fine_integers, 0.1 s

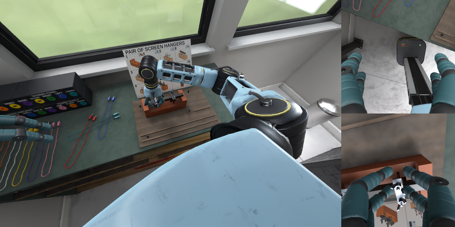R 457 -193 132, 0 0 -100, 49 87 0, 14, tips 18 -15 131, 19 15 131, -19 16 131, -19 -16 132. L 361 199 379, 0 0 -100, 0 -100 0, 112, tips 19 66 131, 19 -66 131, -19 -66 131, -19 66 131. Base. Head -36 58. Camera 109 -40 629, 42 -31 -85, -59 -81 0
45711,-19344,13205,7940,30347,-10,1426,1836,-1529,13128,1857,1517,13116,-1857,1558,13107,-1857,-1572,13152,36053,19904,37932,31409,12,-34,11170,1855,6611,13104,1857,-6606,13105,-1857,-6606,13105,-1857,6615,13101,0,0,0,-6324,10194

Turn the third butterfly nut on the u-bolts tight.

46691,-18478,13150,18277,25471,77,1416,1835,-1524,13130,1857,1509,13121,-1857,1454,13102,-1857,-1372,13052,36054,19922,37928,31413,12,-33,11170,1855,6611,13104,1857,-6606,13105,-1857,-6606,13105,-1857,6615,13101,-3,-5,-1,-6323,10194
